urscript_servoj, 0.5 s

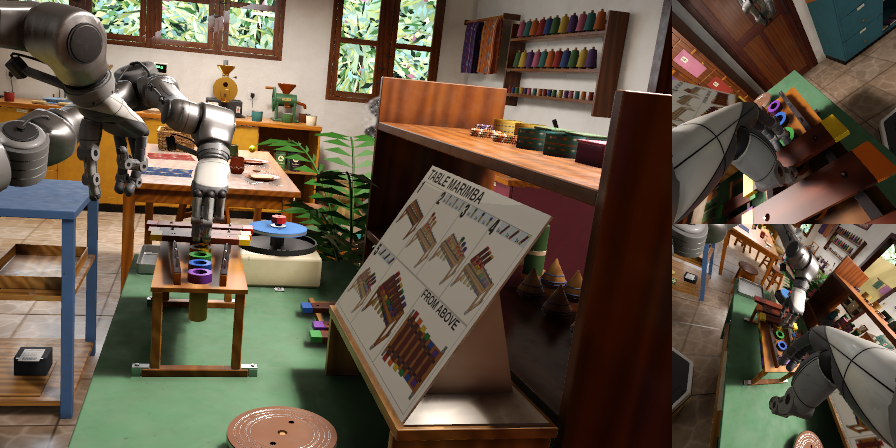R joints 113 51 -74 109 129 -56 -14, 504 58 336, -1 -1 -100, -8 100 -1, 50, tips 13 18 134, 25 84 135, 7 84 135, -11 44 71. L joints 66 116 -59 137 122 -45 -20, 439 372 204, 0 0 -100, -61 79 0, 32, tips 15 -26 134, 26 -74 135, 7 -74 135, -11 -47 60. Torso joints 603. Base. Camera 1225 -682 521, -42 88 -21, 89 44 9
servoj([1.9651, 0.8814, -1.2975, 1.9003, 2.2483, -0.9763, -0.2401]) # right
rq_move(132) # right
set_thumb([0.013, 0.018, 0.134]) # right
set_index([0.025, 0.084, 0.135]) # right
set_middle([0.007, 0.084, 0.135]) # right
set_ring([-0.011, 0.044, 0.071]) # right
servoj([1.1457, 2.0252, -1.0367, 2.3834, 2.1346, -0.7920, -0.3485]) # left
rq_move(177) # left
set_thumb([0.015, -0.026, 0.134]) # left
set_index([0.026, -0.074, 0.135]) # left
set_middle([0.007, -0.074, 0.135]) # left
set_ring([-0.011, -0.047, 0.060]) # left
set_torso([0.603])
set_base([0.000, 0.000, 0.0000])

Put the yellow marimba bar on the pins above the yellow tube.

rq_move(133) # right
set_thumb([0.013, 0.017, 0.134]) # right
set_index([0.025, 0.085, 0.135]) # right
set_ring([-0.011, 0.043, 0.071]) # right
servoj([1.1456, 2.0243, -1.0329, 2.3831, 2.1352, -0.7940, -0.3457]) # left
rq_move(161) # left
set_thumb([0.014, -0.022, 0.134]) # left
set_index([0.026, -0.079, 0.135]) # left
set_middle([0.007, -0.079, 0.135]) # left
set_base([0.000, 0.000, -0.0001])
